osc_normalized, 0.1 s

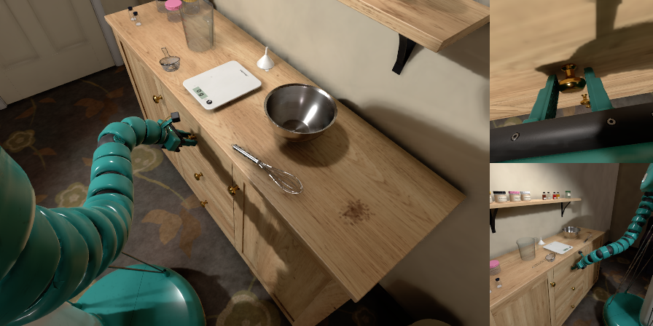R 508 300 84, 73 1 -69, 0 -100 -2, 34. Camera 240 -365 882, 36 47 -80, 80 -60 1

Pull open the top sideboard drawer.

[-0.028, 0.002, -0.002, 0.000, 0.000, 0.000, 0.56]
